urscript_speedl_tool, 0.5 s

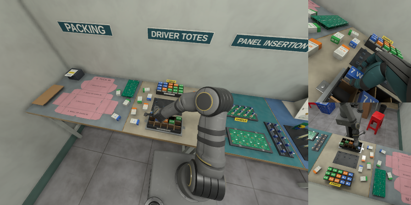R -6 687 440, -28 96 8, 20 -3 98, 14, tips 12 21 104, 13 58 105, 5 37 54. Base. Camera 752, 0 78 62, 100 0 0

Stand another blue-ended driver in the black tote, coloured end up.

speedl(in_tool([0.069, -0.036, -0.027, 0.01, -0.21, 0.00]), a=5)
rq_move(174)
set_thumb([0.000, -0.020, 0.000])
set_index([0.000, 0.020, 0.001])
set_middle([0.000, 0.000, 0.007])
set_base([0.000, 0.000, 0.000])
